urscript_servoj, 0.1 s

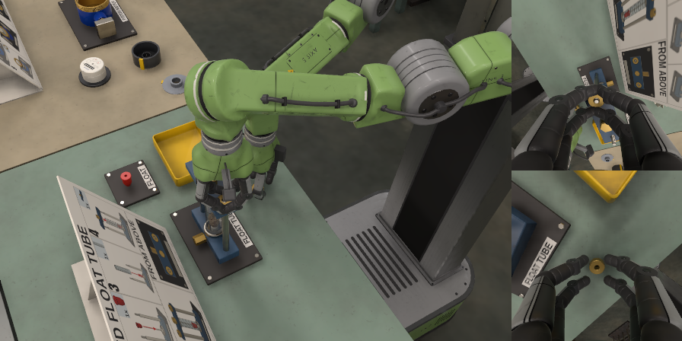R joints -20 -15 62 38 148 102 -51, 465 -59 29, 0 0 -100, -78 -62 0, 21, tips 18 -18 146, 18 18 146, -18 18 147, -18 -19 146. L joints -16 20 49 35 132 132 -53, 596 51 199, 0 -1 -100, 93 -36 0, 0, tips 19 4 146, 18 -3 145, -18 -5 146, -18 1 144. Torso joints 848. Base. Camera 819 531 962, -31 -53 -79, -88 48 2
servoj([-0.3475, -0.2597, 1.0881, 0.6562, 2.5856, 1.7846, -0.8826]) # right
rq_move(213) # right
set_thumb([0.018, -0.018, 0.146]) # right
set_index([0.018, 0.018, 0.146]) # right
set_middle([-0.018, 0.018, 0.147]) # right
set_ring([-0.018, -0.019, 0.146]) # right
servoj([-0.2761, 0.3548, 0.8529, 0.6191, 2.3044, 2.3005, -0.9306]) # left
rq_move(255) # left
set_thumb([0.019, 0.004, 0.146]) # left
set_index([0.018, -0.003, 0.145]) # left
set_middle([-0.018, -0.005, 0.146]) # left
set_ring([-0.018, 0.001, 0.144]) # left
set_torso([0.848])
set_base([0.000, 0.000, 0.0000])

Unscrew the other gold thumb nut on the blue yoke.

servoj([-0.3292, -0.3039, 1.1512, 0.6916, 2.5570, 1.8374, -0.8905]) # right
set_thumb([0.019, -0.019, 0.147]) # right
set_index([0.018, 0.018, 0.147]) # right
set_middle([-0.018, 0.019, 0.147]) # right
servoj([-0.2799, 0.3763, 0.7735, 0.7021, 2.2615, 2.3522, -0.4494]) # left
rq_move(254) # left
set_thumb([0.018, -0.019, 0.132]) # left
set_index([0.018, 0.027, 0.124]) # left
set_middle([-0.018, 0.027, 0.124]) # left
set_ring([-0.018, -0.026, 0.125]) # left
set_base([0.000, 0.000, -0.0002])
